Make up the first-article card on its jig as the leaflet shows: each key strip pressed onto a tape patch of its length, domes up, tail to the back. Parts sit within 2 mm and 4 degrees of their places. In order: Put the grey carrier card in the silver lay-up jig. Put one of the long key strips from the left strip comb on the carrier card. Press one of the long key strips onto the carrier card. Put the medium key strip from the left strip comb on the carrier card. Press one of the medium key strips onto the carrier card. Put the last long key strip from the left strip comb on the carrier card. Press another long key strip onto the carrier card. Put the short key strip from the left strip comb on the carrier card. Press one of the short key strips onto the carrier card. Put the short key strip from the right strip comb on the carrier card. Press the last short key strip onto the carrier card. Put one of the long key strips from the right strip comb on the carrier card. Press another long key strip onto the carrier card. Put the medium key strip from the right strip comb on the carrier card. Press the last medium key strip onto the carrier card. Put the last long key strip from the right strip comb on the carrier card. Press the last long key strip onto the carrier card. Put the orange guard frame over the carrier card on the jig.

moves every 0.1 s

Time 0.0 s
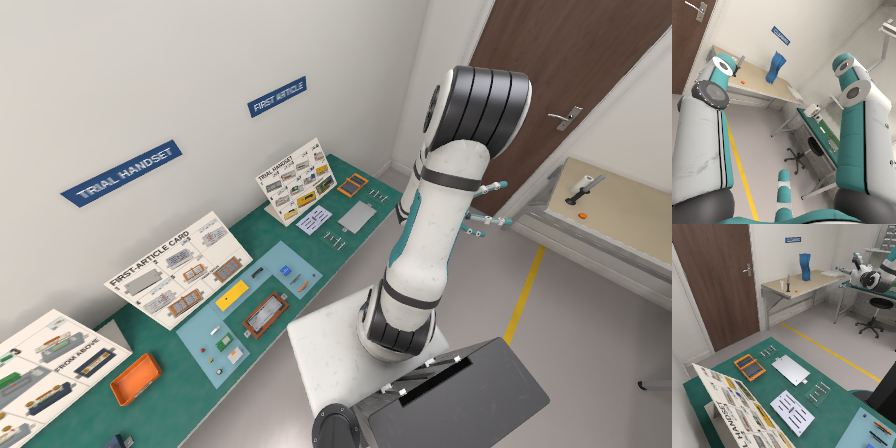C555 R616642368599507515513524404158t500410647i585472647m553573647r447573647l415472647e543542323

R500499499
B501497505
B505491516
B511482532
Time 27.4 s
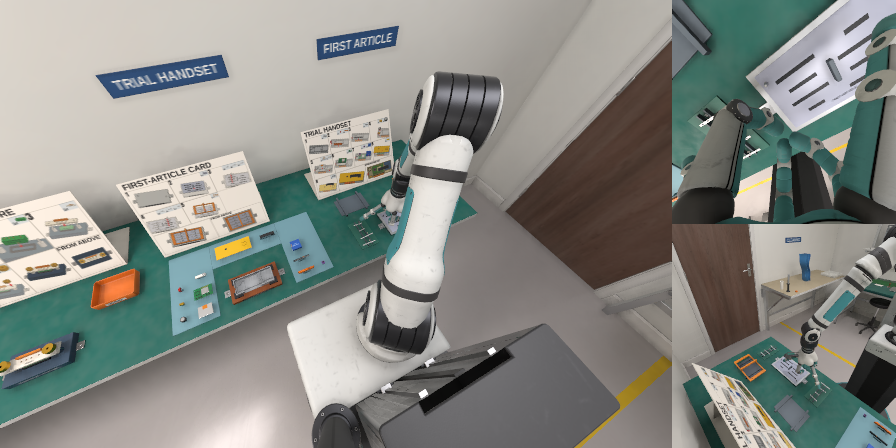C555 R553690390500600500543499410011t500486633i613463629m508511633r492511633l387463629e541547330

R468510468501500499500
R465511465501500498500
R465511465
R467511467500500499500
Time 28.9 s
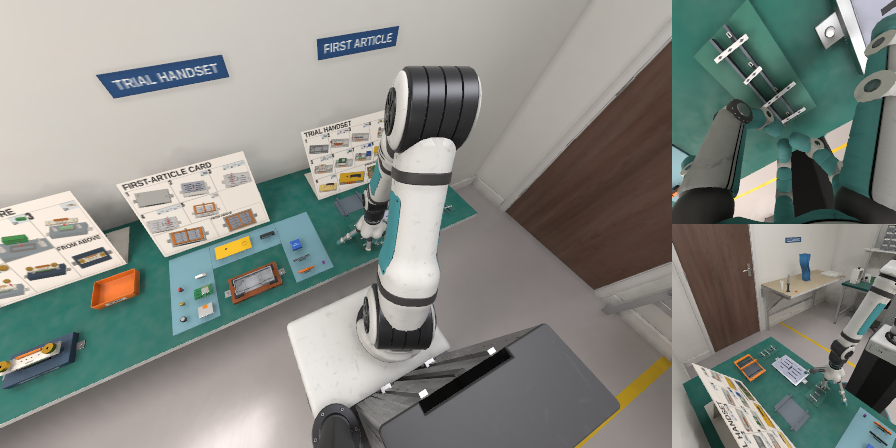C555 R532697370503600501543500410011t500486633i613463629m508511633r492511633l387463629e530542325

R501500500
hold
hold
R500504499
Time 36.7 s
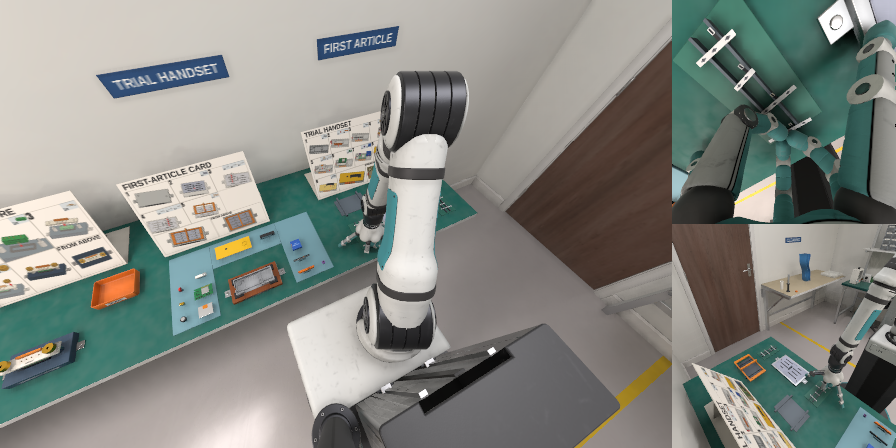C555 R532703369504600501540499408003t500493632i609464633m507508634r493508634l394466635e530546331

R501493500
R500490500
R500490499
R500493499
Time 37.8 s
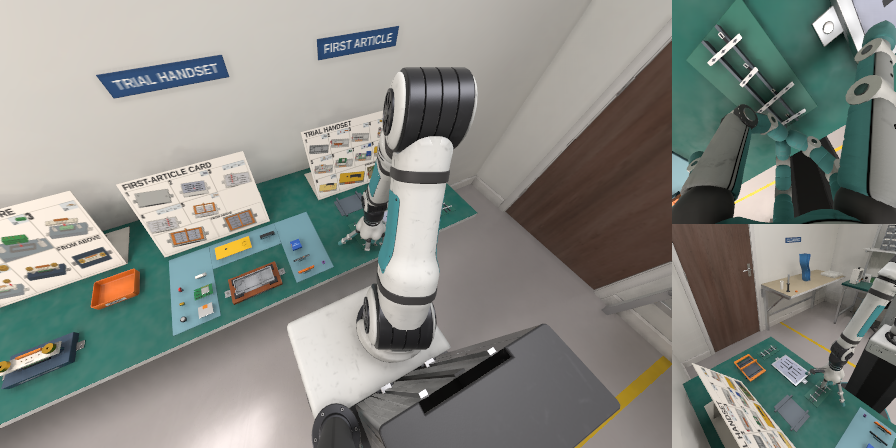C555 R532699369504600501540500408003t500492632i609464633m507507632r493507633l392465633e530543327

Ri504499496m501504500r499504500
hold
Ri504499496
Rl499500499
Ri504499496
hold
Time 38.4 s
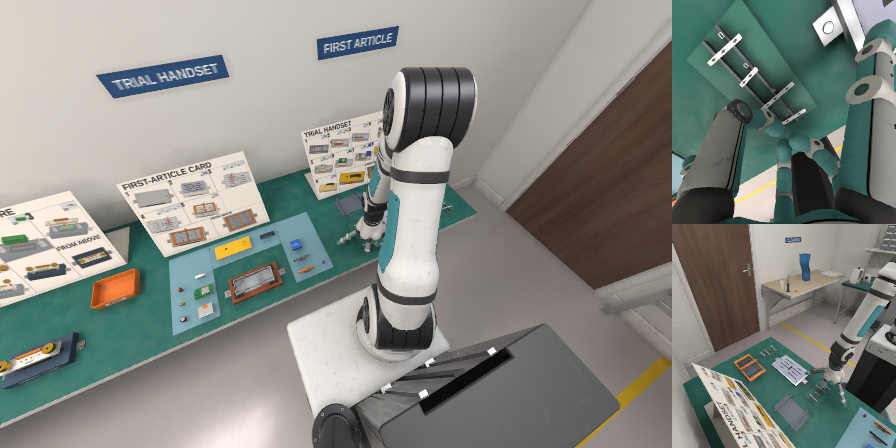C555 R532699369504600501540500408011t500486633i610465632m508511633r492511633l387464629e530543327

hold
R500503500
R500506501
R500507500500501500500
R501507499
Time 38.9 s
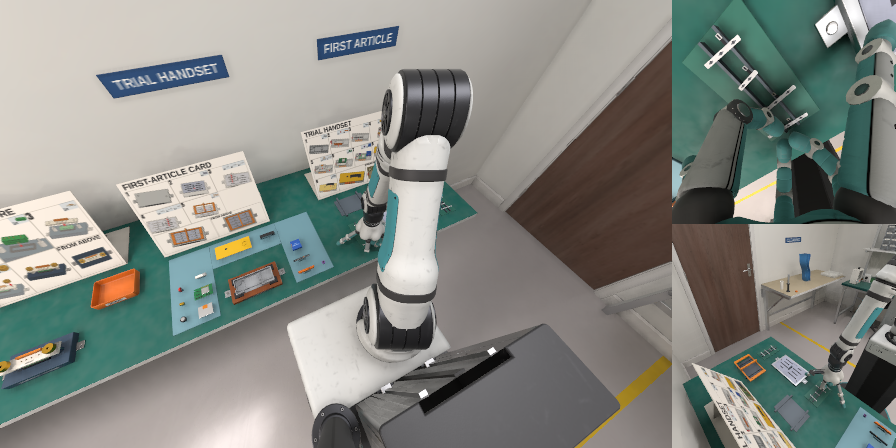C555 R532701370504600501539499408011t500486633i610465632m508511633r492511633l387464629e530545329

R501505499
R501503500
R500501499
R500500499
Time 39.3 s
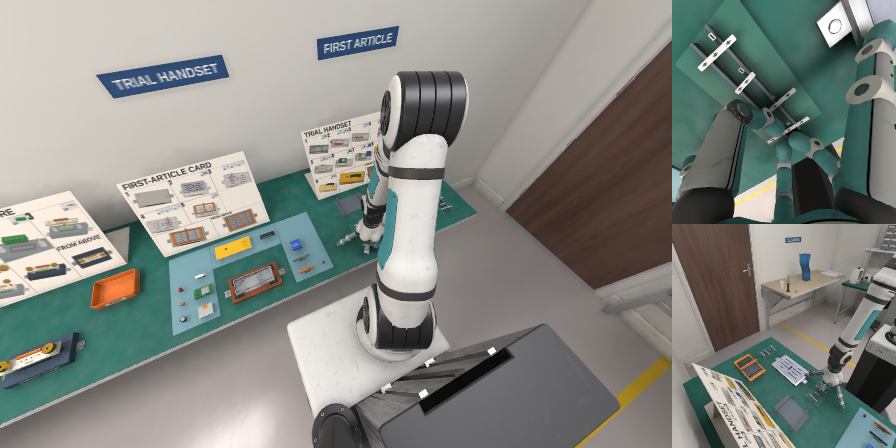C555 R532703370504600501539500408011t500487632i610465632m508511633r492511633l387463629e530546331

hold
Rt500501500i503499497m499499500r501498500
Rt500505500m497496500r503496500
Rr503496500
Rt500505500m497496500r500500499
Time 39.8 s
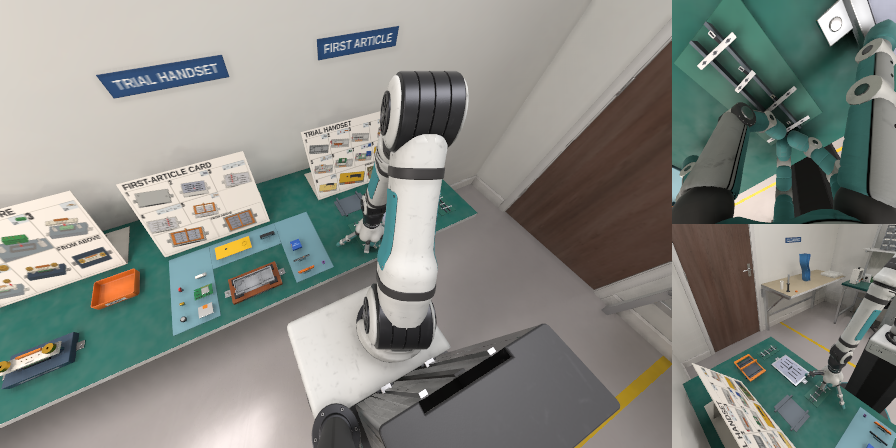C555 R532703370504600501539499408005t500491632i610465632m507509634r493509634l387463629e530546331

Rt500505500m500500499
Rt500501500m498498498r502498498
Rt500500499i502499498l502501502
Ri501500499r503497499l504501504
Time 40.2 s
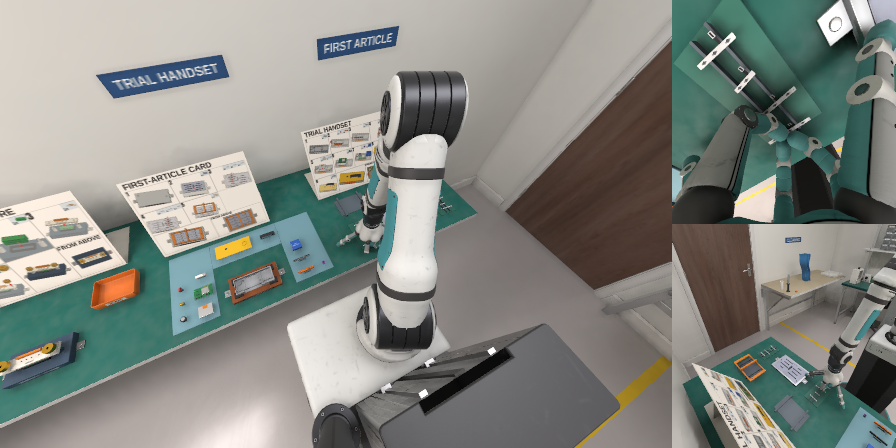C555 R532703370504600501539499408004t500493632i610465632m507509634r493509633l388464630e530546331

Ri500499500l505501504
Ri499500500
Rl502500501
Rl502501502
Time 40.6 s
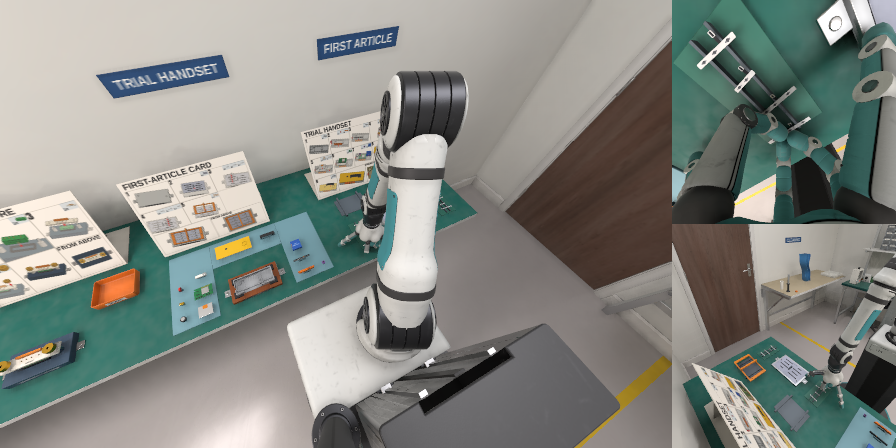C555 R532703370504600501539499408004t500493631i608465633m507509634r493509634l393465633e530546331

Ri498501502
hold
Rt500499500i499501501r502498498l501500500
Rt500496501i502499498m499500499r500500499l497499497
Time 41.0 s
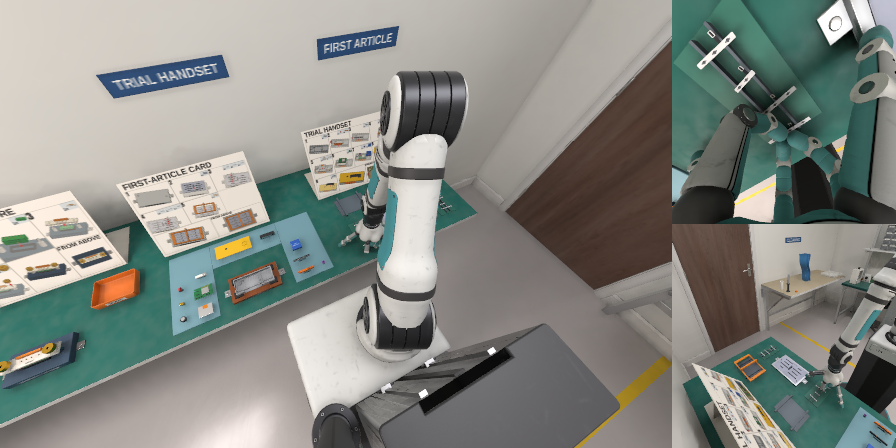C555 R532703370504600501539499408004t500492631i606466635m507509634r493509634l394466635e530546331

Rt500494501i506498495m501502499r499502499l494498494
Rt500494501i506498495l493498494
R500499499m501502499r499502499
hold
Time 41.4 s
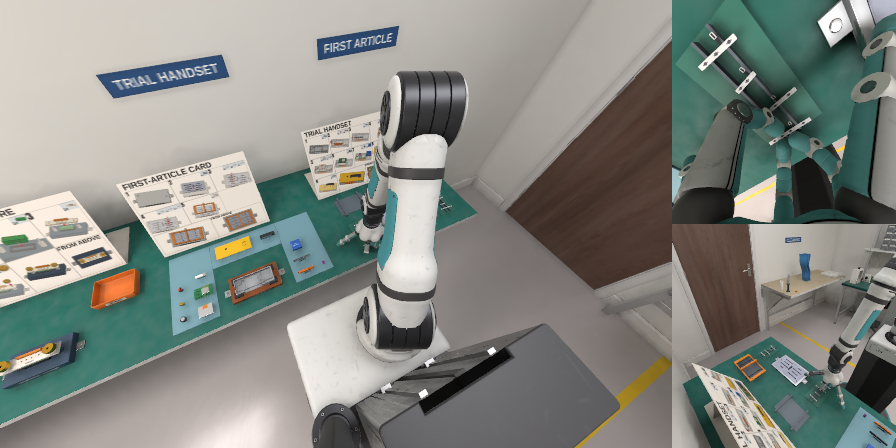C555 R532703370504600501539500408011t500486633i613463629m508511633r492511632l387463629e530546331

R501498498
R501497499
R501497499
hold
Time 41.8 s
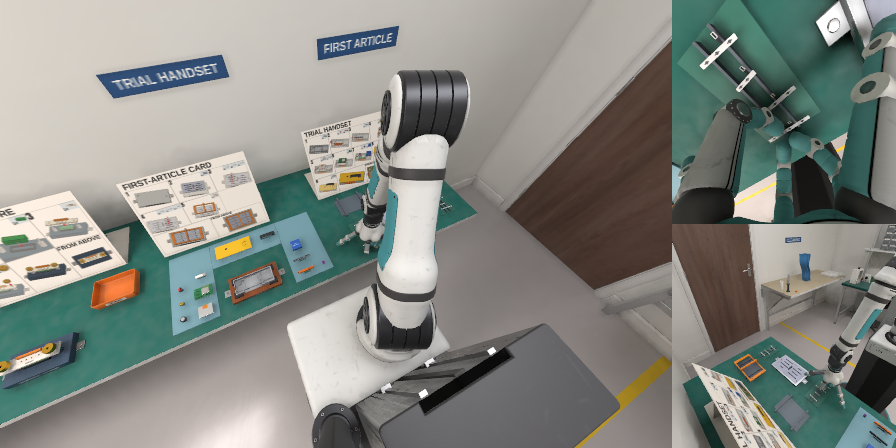C555 R532702370504600501539500408012t500486633i612463630m508511633r491512632l387463629e530545330

hold
R500499499498499499500t500499500m500501500
R500499500496499498500t500498500m501502500r499501500
R500501500497499499500
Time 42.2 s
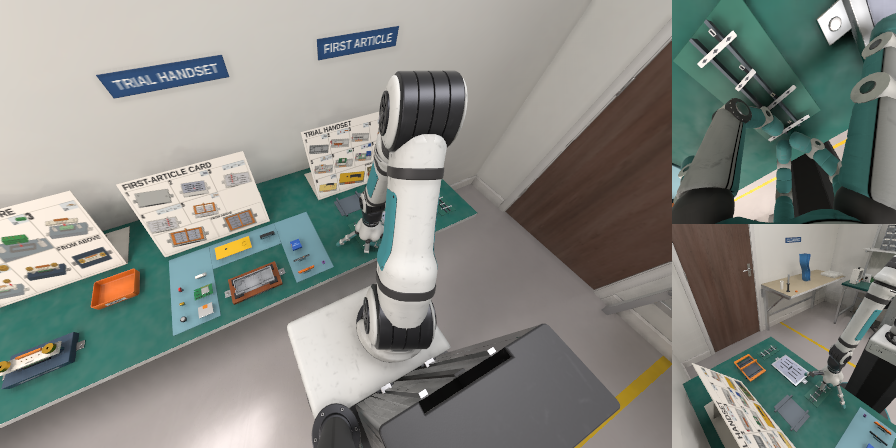C555 R532702370506600498540496408014t500485633i612463630m509512633r491512632l387463629e529546331

R501502500
R501501499499499500500
hold
R500500499
Rt500502500m499498500r501499500
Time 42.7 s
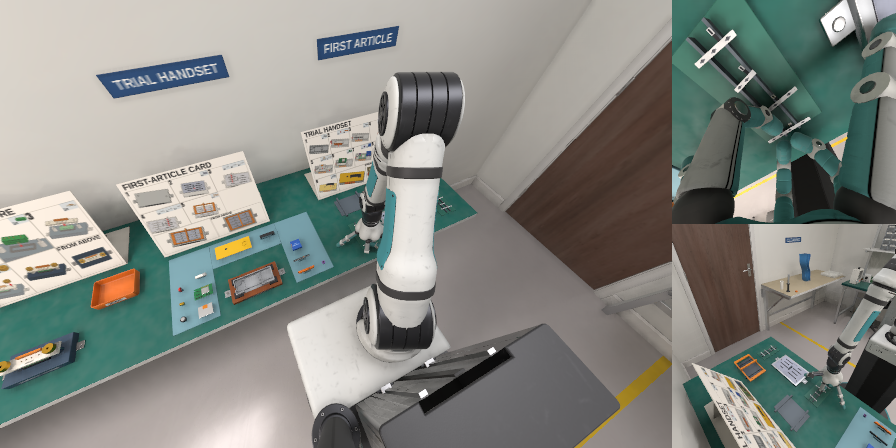C555 R532703369506600497541495409016t500484632i612463630m509513633r491513632l387463629e529547332

Rt500505500m497496500r503496500
Rm497496500
Rt500505500m497496500r503496500
Rt500505500m497496500r503496500
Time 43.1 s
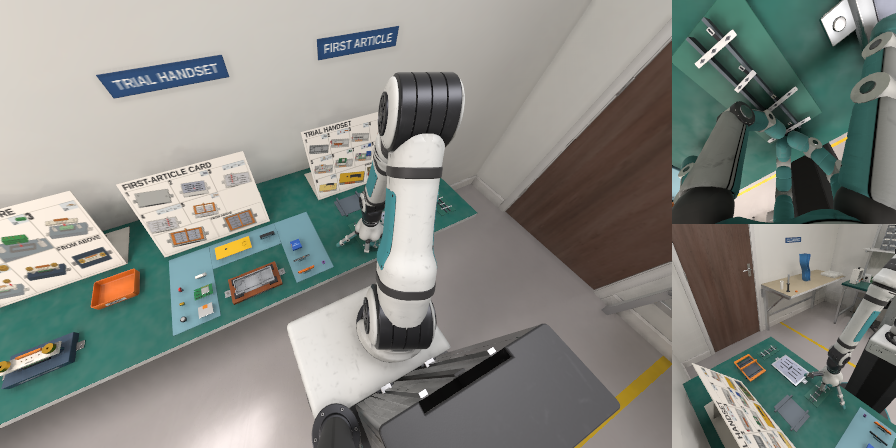C555 R532703369506600497541495409006t500490632i612463630m507509633r493509633l387463629e529547332

Rm497496500r503496500
Rt500505500m496495500r504495500
Rt500500499m498499499r502500499
Rt500501498i499500501m498499497r502499497l503501503
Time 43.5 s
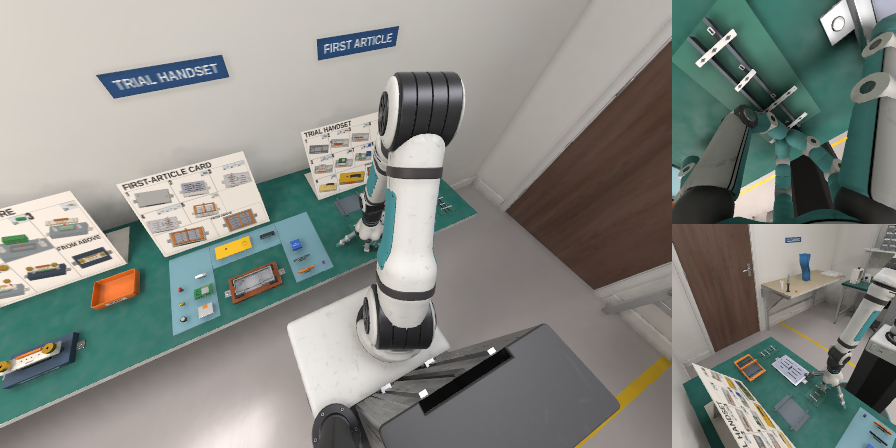C555 R532703369506600497541494409002t500492633i612463630m506507634r493507634l387463629e529546332

Ri498501502r502500497l504501504
Rt500503499i497501502m497498498r503499498l505502505
Ri497501502
Rt500502499l501500501
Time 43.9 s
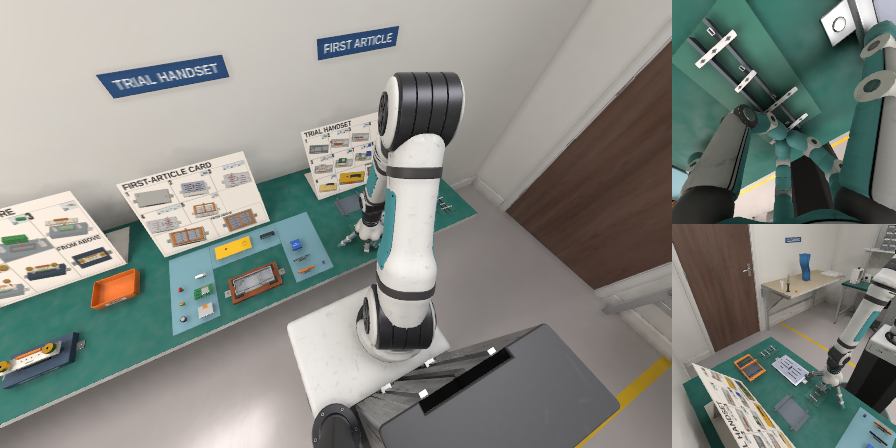C555 R532703370506600497541495409002t500492633i609465632m506508634r493507633l391465633e529547332

R501499499i497501503
R501497499
R501494499
R500491499i499500500m497497497
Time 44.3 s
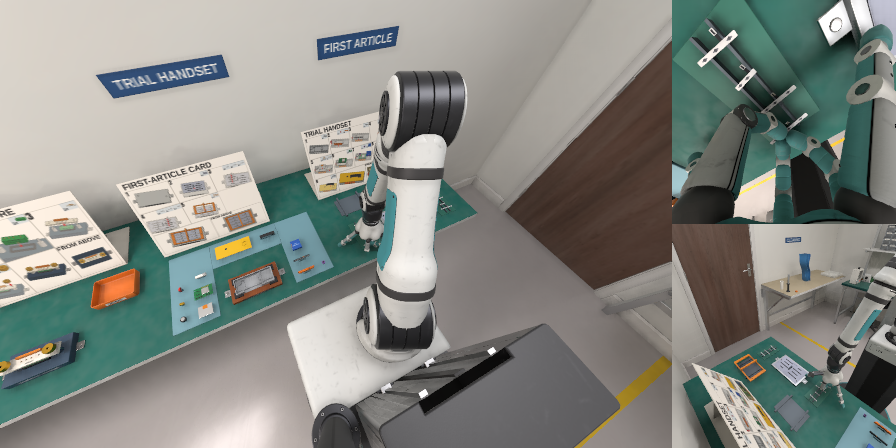C555 R532701369506600497541494409002t500492633i607465635m506508634r493507634l391464633e529546330

R500490499i502499498
Ri501500499
R501497500i499500501
hold
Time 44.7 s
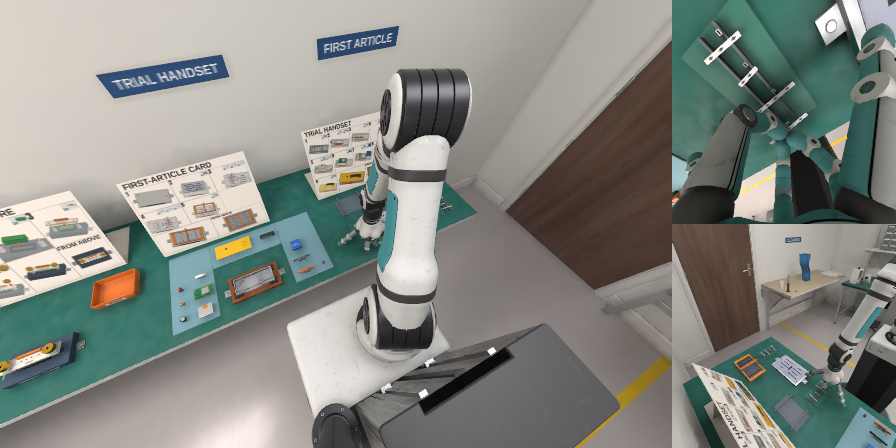C555 R532699369506600497541495409002t500492633i607465634m506508634r493507634l391464633e529544328

hold
R503496502
R506492507501501500500i501500499
R515493519501502500500
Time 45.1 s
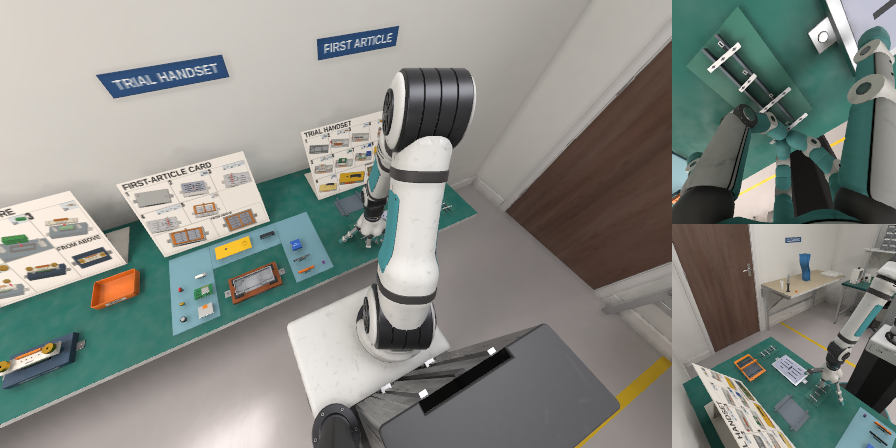C555 R534697372506600497540495409002t500492633i606465635m506508634r493507634l391464633e530544328

R524497530501503500500
R531500538501504500500i499500500
R533500541501504500500
R534499542501504500500
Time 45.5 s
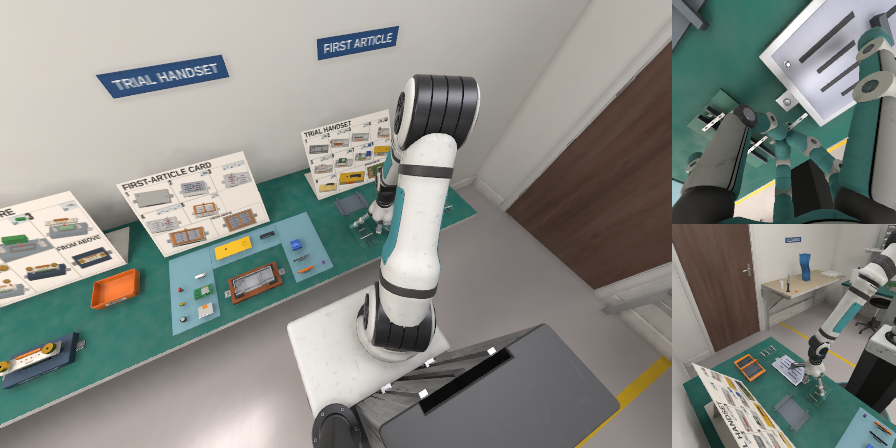C555 R546697389505600498535496406002t500492633i605466635m506508634r493507634l391464633e536548334

R533499541502504500500
R531501538502504499500
R526503532502503499500
R516507520501502500500
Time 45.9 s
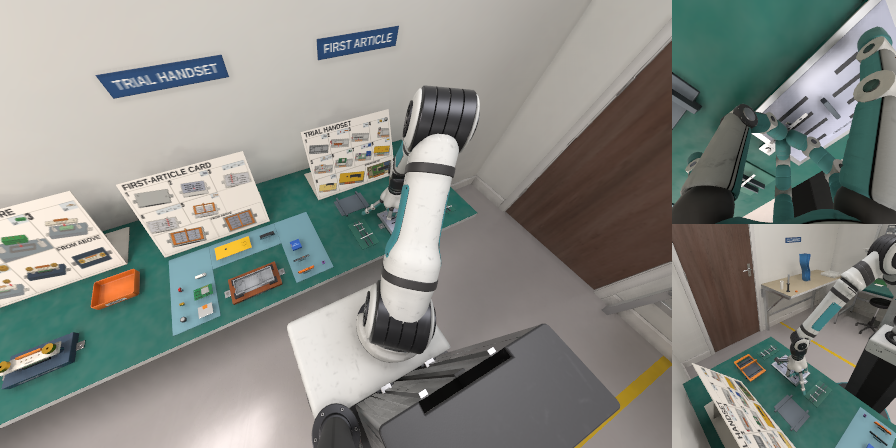C555 R558698404505600499530498405002t500492633i605465635m506508634r493507634l391464633e542556341

R507510508501501500500
R502507502
R500502499
hold
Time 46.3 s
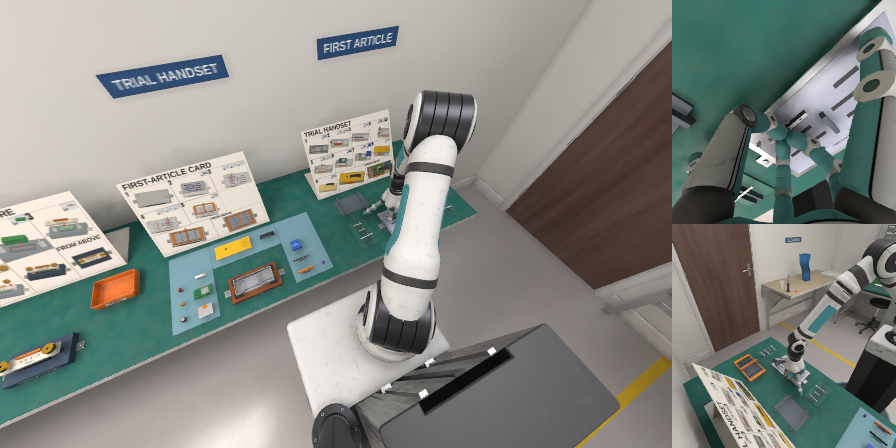C555 R559701405505600500529498404002t500492633i605465635m506508634r493507634l391464633e543559344

hold
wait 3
R499499499
hold
hold
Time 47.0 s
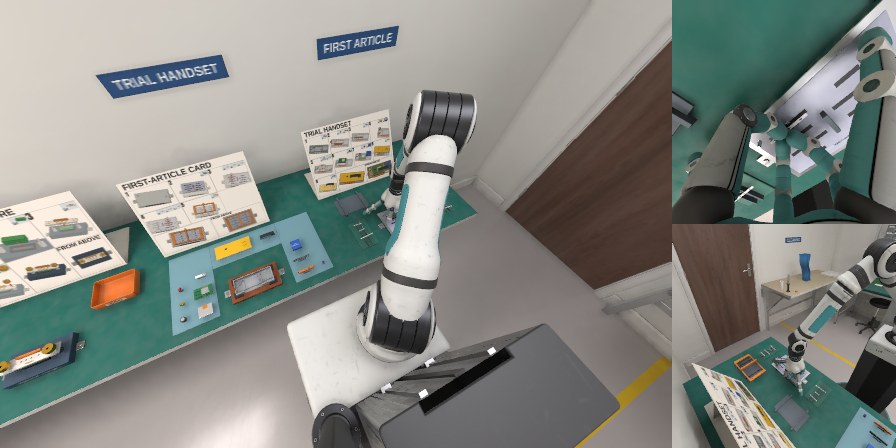C555 R559701405505600500529498404002t500492633i605465635m506508634r493507634l391464633e543558344

hold
R500501499
R501503499
R501503499
R500502499
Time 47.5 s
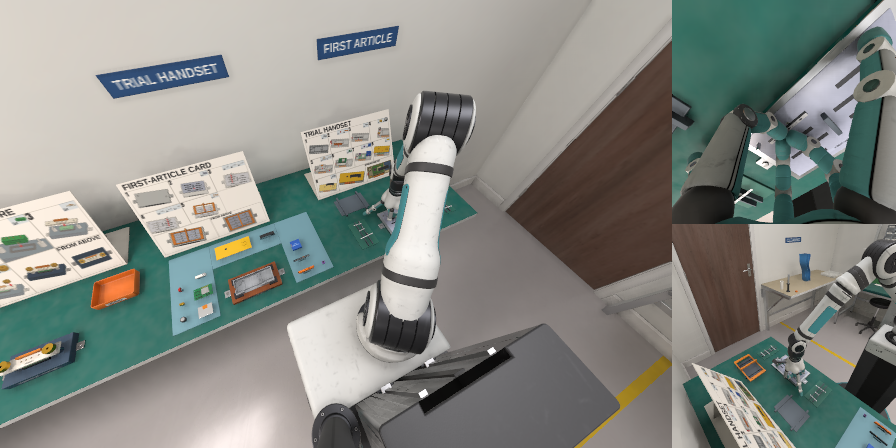C555 R559702405505600500529498404002t500492633i605465635m506508634r493507634l391464633e543559344

R500501499
Rt500501499m498498498r502499499
Rt500501500m499499500r501500500
Rt500500499m500501500r500501500
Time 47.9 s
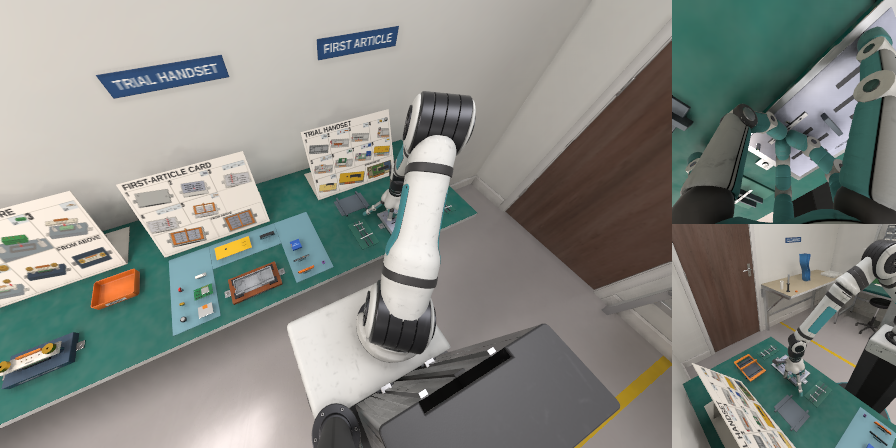C555 R559702405505600500529498404002t500492633i605465635m506508634r493507633l391464633e543559344

Rt500499500r499501500
Rm501501500
Rt500498500m501502500r499502500
Rt500496500m502504501r498504501
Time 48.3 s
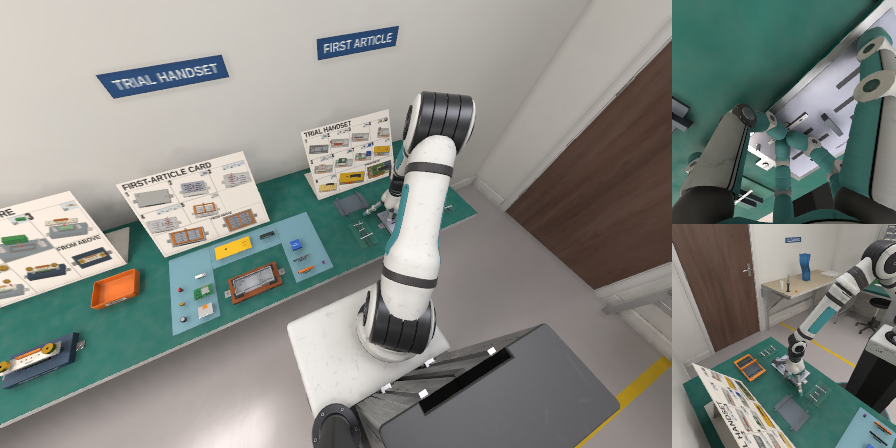C555 R559703405505600500529498404004t500491633i605465635m507508633r493507633l391464633e543559344

Rt500494500m503504501r497506501
Rt500494500m503504501r496506501
Rm502504501
Rt500500501m502503501r497504502
